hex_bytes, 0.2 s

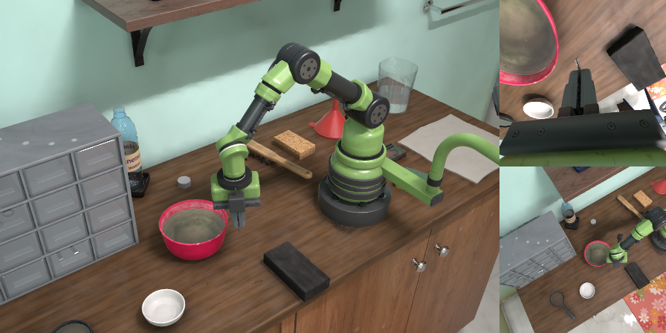R -26 744 860, 5 100 4, 100 -5 6, 2. Camera 865, 0 58 81, 100 0 0

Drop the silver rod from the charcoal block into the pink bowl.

9055A484182C7C4ABBFFA
